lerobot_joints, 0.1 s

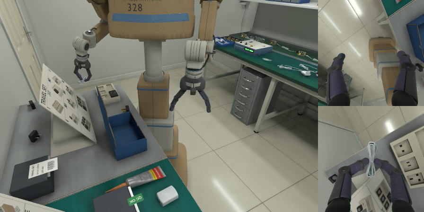R joints -51 -2 24 131 -2 -87 -103, 20 -438 961, -16 -26 -95, 2 96 -27, 10, tips 0 -12 146, 0 14 146. L joints 22 -4 -14 91 5 -114 100, 406 193 1037, 0 0 -100, 0 -100 0, 126, tips 0 75 146, 0 -74 147. Torso joints 737. Base. Camera 1044 129 1480, -82 -8 -56, -9 100 -1
{"right_j1.pos": -50.8, "right_j2.pos": -1.7, "right_j3.pos": 24.3, "right_j4.pos": 131.1, "right_j5.pos": -2.5, "right_j6.pos": -87.1, "right_j7.pos": -102.7, "right_grip.pos": 8, "right_thumb_x.pos": 0.0, "right_thumb_y.pos": -12.5, "right_thumb_z.pos": 145.7, "right_index_x.pos": 0.0, "right_index_y.pos": 14.2, "right_index_z.pos": 145.8, "left_j1.pos": 22.2, "left_j2.pos": -3.6, "left_j3.pos": -14.4, "left_j4.pos": 91.0, "left_j5.pos": 5.5, "left_j6.pos": -113.6, "left_j7.pos": 99.7, "left_grip.pos": 100, "left_thumb_x.pos": 0.0, "left_thumb_y.pos": 74.6, "left_thumb_z.pos": 146.0, "left_index_x.pos": 0.0, "left_index_y.pos": -74.1, "left_index_z.pos": 146.5, "t1.pos": 736.5, "forward.pos": 0.0, "left.pos": 0.0, "turn_left.pos": 0.0}

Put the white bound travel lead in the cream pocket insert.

{"right_j1.pos": -56.7, "right_j2.pos": 8.6, "right_j3.pos": 8.9, "right_j4.pos": 134.9, "right_j5.pos": -9.4, "right_j6.pos": -88.8, "right_j7.pos": -86.0, "right_grip.pos": 0, "right_thumb_x.pos": 0.0, "right_thumb_y.pos": -3.4, "right_thumb_z.pos": 142.0, "right_index_x.pos": 0.0, "right_index_y.pos": 1.2, "right_index_z.pos": 140.5, "left_j1.pos": 22.3, "left_j2.pos": -3.6, "left_j3.pos": -14.4, "left_j4.pos": 91.0, "left_j5.pos": 5.5, "left_j6.pos": -113.7, "left_j7.pos": 99.6, "left_grip.pos": 100, "left_thumb_x.pos": 0.0, "left_thumb_y.pos": 74.6, "left_thumb_z.pos": 146.0, "left_index_x.pos": 0.0, "left_index_y.pos": -74.1, "left_index_z.pos": 146.5, "t1.pos": 735.5, "forward.pos": 0.1, "left.pos": 0.0, "turn_left.pos": 0.0}
